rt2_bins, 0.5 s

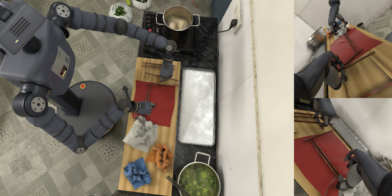R 534 -77 814, 6 0 -100, 95 31 5, 32, tips 16 14 108, 16 79 109, 7 44 74, -10 40 66, -21 39 60. L 612 149 792, 0 -8 -100, 0 100 -8, 0, tips 18 -37 106, 19 -53 108, 7 -44 64, -10 -42 57, -22 -41 52. Base. Camera 577 -389 2007, -4 30 -95, 99 14 1

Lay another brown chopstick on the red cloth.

0 129 92 135 126 133 188 169 128 128 128 128 128 128 128 128 128 128 128 128 128 128 128 128 128 128 128 128 128 255 128 128 128 128 128 128 128 128 128 128 128 128 128 128 128 128 128 128
